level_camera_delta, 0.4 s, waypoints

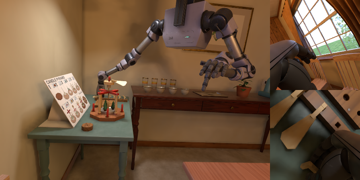R -307 380 1464, -17 72 67, 15 69 -70, 18, tips 15 30 124, 22 64 126, 5 63 125, -11 40 66, -27 37 60. L 281 65 582, -46 79 -40, 39 58 71, 96, tips 15 12 123, 26 -105 124, 5 -106 125, -16 -106 122, -40 -102 103. Base. Camera 406, 2 20 98, 100 -7 0

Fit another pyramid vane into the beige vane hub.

R501501499500500500487t500507500i499492500m500494501r500500500l500500500 L500500500 B500500500
